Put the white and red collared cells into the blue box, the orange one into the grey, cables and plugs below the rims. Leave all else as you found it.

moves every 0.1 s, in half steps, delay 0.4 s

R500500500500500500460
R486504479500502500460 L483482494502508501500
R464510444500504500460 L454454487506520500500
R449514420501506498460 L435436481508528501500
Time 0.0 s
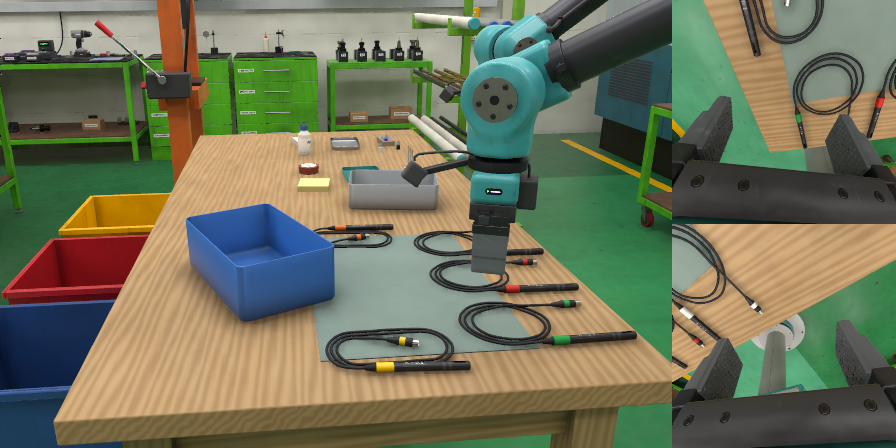C520 R581573568499600500528500596094 L551578436500600500528500596094

R446514415501508498465 L430432481508530501500
R449514420500508500500 L435436481508528503500
R457514433 L444446484508526503500
R461514439500504500500 L448450485507524504500
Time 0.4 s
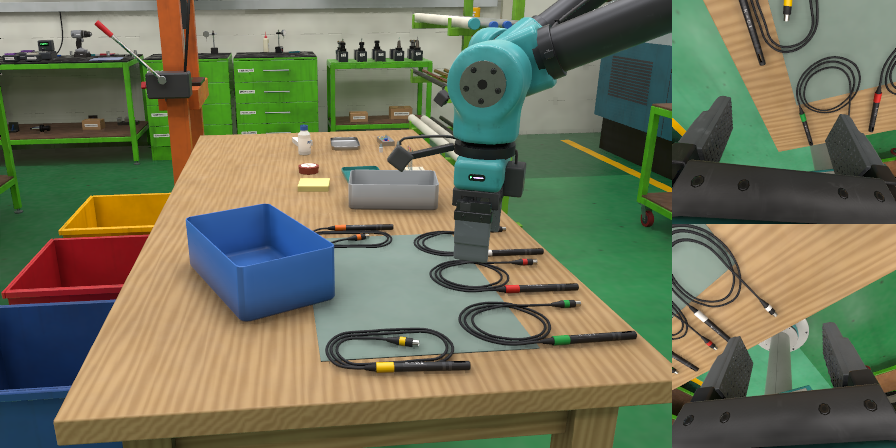C520 R575575558500600500531500595062 L542569433500600504540496591094

R455520432500506500500 L442446483506524515500
R451526425500506500500 L437438481507526530500
R453542426500506500500 L430434481505526544500
R459558434 L428432481503526554500
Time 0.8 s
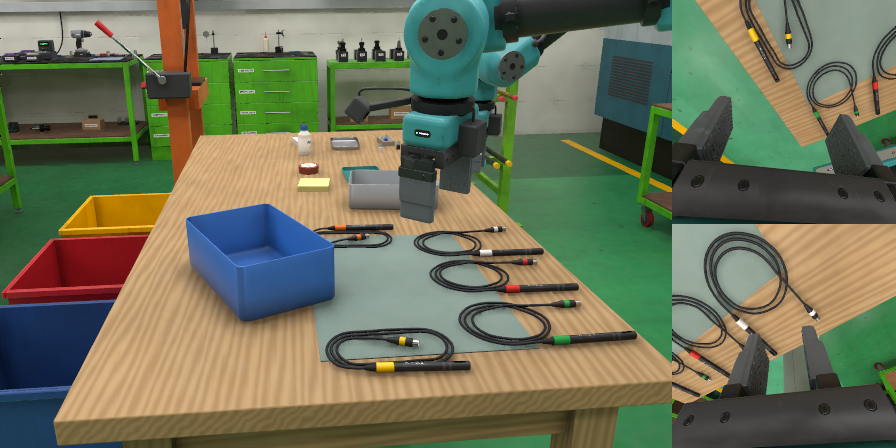C520 R565577544500600500535500594036 L531558430500600509557492582094

R470574452499502502500 L428432481500526557500
R479582468 L434434478498522556500
R489556484 L458458488498514537500
R497520495 L483482494
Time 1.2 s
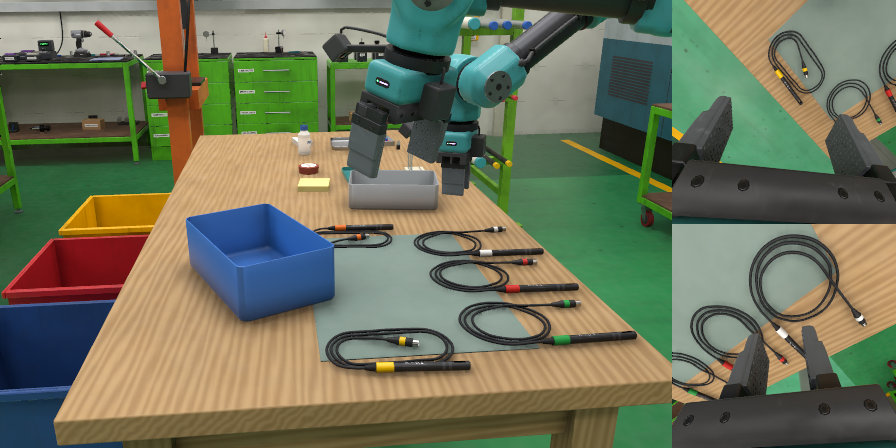C520 R554587527501600501539499592036 L515542426473595516574509567094

R500500500
hold
R500504500 L500500500499500502500
R499524502
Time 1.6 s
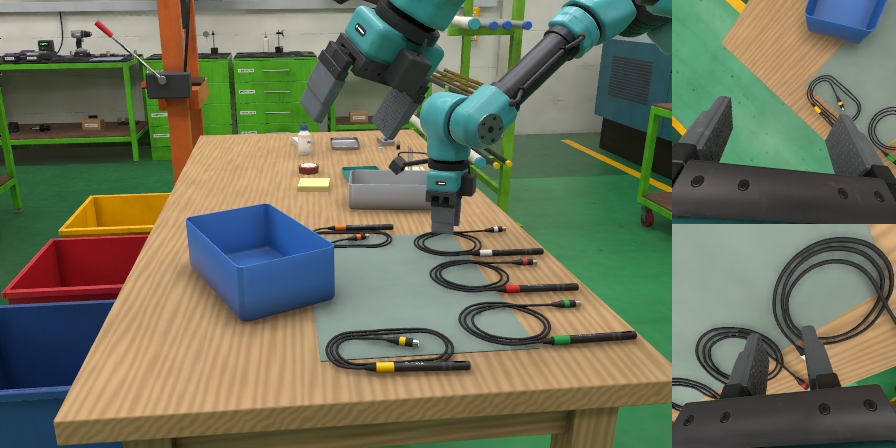C520 R551599522500600500540500592036 L505533423451585520575530558094

R497546501500496500500
R498550499
R500540500
R499528502500500500500
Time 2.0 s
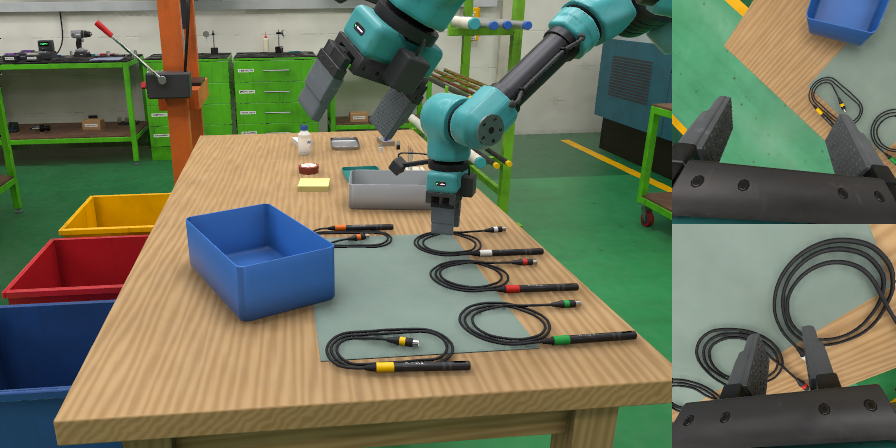C520 R551601522500600500540500592036 L505533423450584520575531558094

R500524500
R498514499
hold
hold
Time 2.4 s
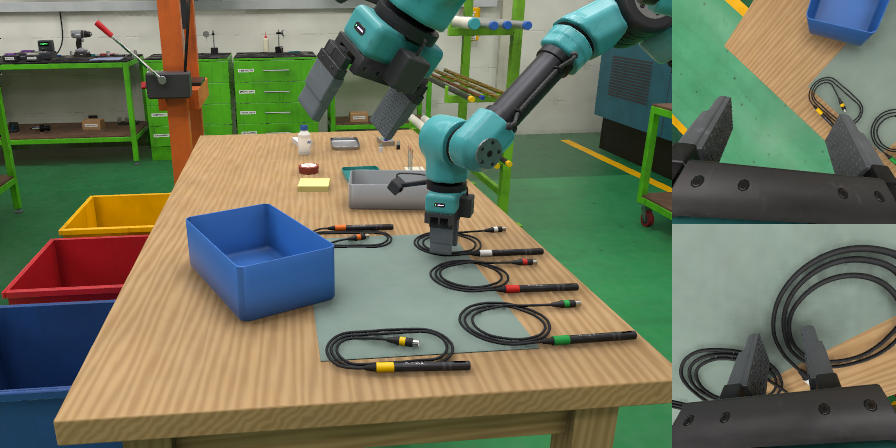C520 R551610522500600500538500593036 L505533423450584520575531558094

R500504500500500500464
hold
hold
hold
R499504502
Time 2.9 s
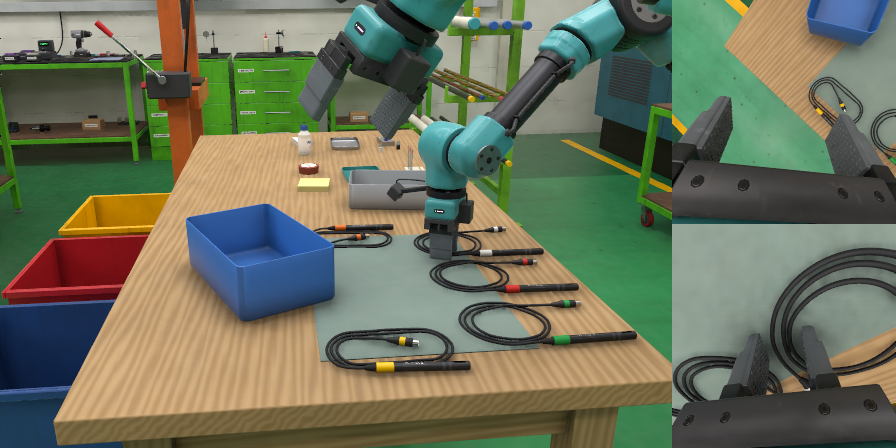C520 R551611522500600500538500593034 L505533423450584520575531558094

hold
hold
hold
R501460503
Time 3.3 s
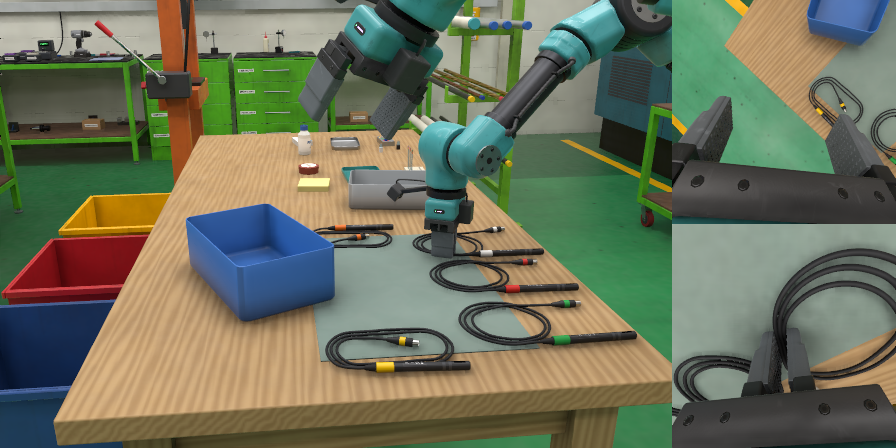C520 R551611522500600500537500593009 L505533423450584520575531558094

R501414504
R501390503
R501398503
R501396504500502500500 L500500500
R499394504
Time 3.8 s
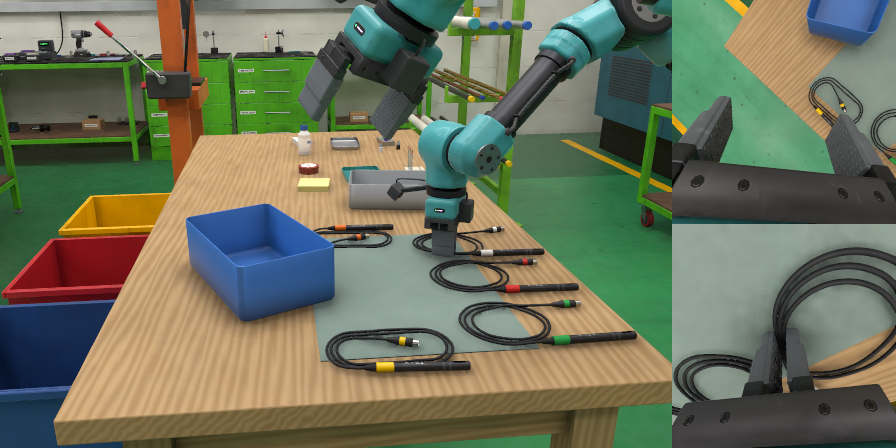C520 R551609522500600500538500593009 L505533423450584520575531558094

R495398503
R487398500
R477402499501502498500
R468402496
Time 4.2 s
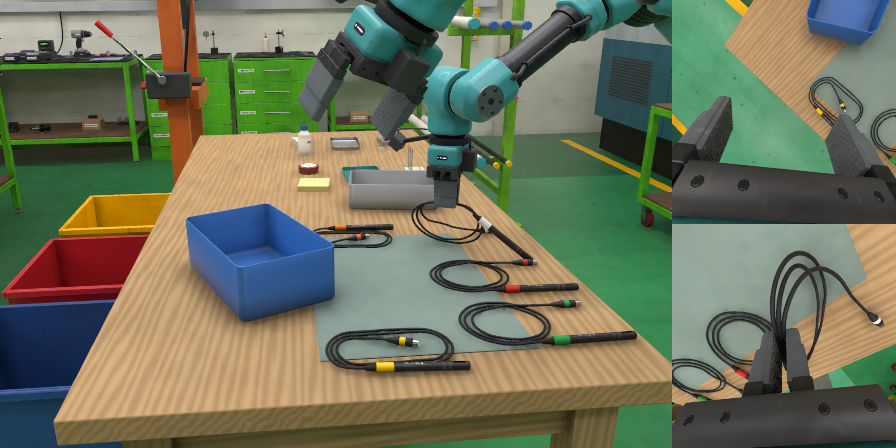C520 R551582523500600500538500592009 L505533423450584520575531558094

R454416491500502500500
R445428488
R446450486499502502500
R447468487501502504500
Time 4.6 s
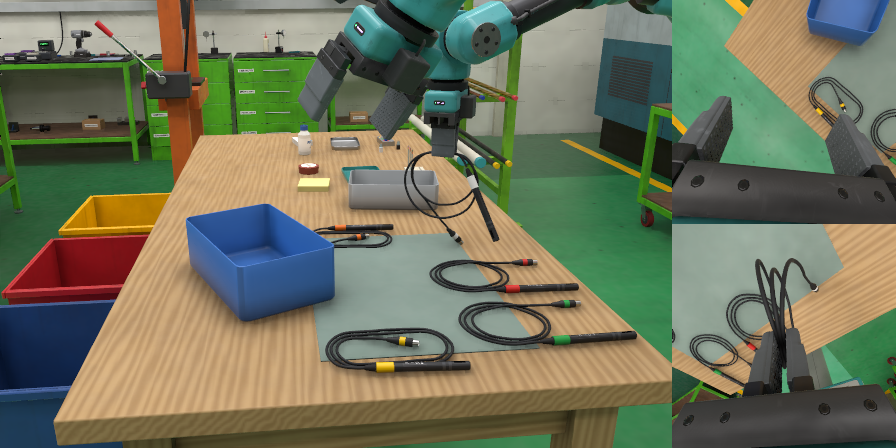C520 R547559523500600500539500592009 L505533423450584520575531558094

R447478487500502506500
R436478483499502521500
R419476477498502544500
R406476473496500556500
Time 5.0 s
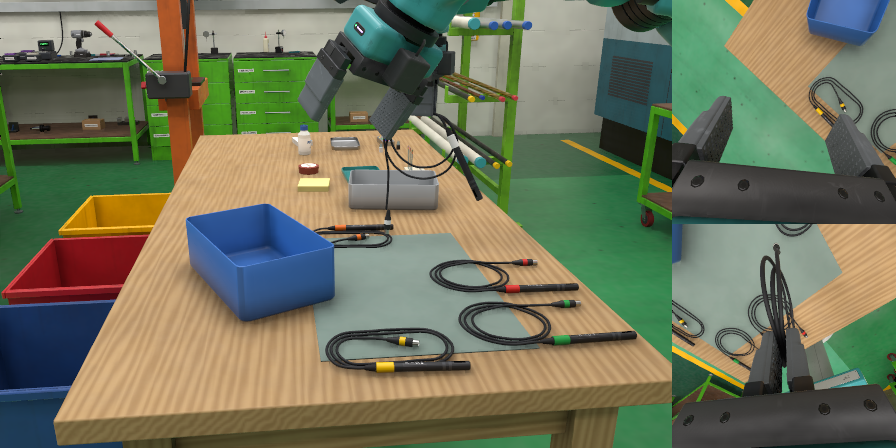C520 R536545521499600500540501592009 L505533423450584520575531558094

R399480473494500561500
R397486472494502561500
R397484472493502561500
R400486471493500561500
